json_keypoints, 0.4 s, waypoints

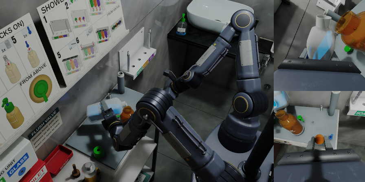R 473 -158 108, 69 18 -71, 25 -97 -1, 31. L 627 39 141, 78 -62 -10, -26 -18 -95, 56. Base. Camera 100 729 1098, 34 -63 -70, -88 -48 1
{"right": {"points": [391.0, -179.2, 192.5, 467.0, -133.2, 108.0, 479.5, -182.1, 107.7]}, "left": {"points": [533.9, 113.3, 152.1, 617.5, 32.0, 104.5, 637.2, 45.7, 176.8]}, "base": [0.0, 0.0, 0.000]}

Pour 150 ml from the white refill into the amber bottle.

{"right": {"points": [391.3, -179.3, 192.5, 468.1, -136.1, 108.1, 479.2, -179.4, 107.8]}, "left": {"points": [533.5, 114.7, 157.4, 624.7, 38.9, 117.3, 631.9, 43.7, 188.1]}, "base": [0.1, 0.1, 0.000]}
